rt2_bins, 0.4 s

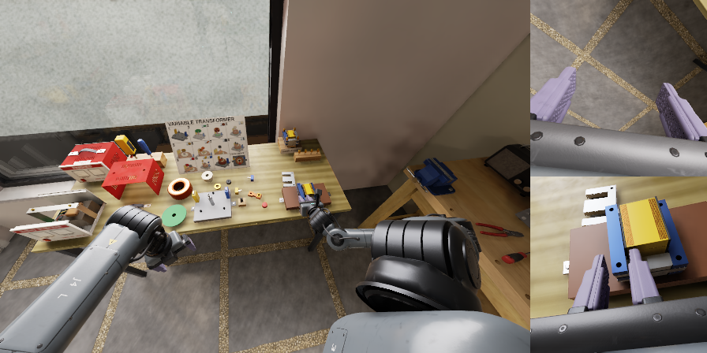R 273 -540 928, 52 -64 -57, -78 -63 -1, 26. L 533 -39 1030, 1 -1 -100, -33 -94 1, 94. Base. Head -58 52. Camera 200 -64 1671, 33 -52 -79, -85 -53 0

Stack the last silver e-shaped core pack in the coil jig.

0 133 123 150 136 135 126 183 128 128 128 128 128 128 0 128 128 128 128 128
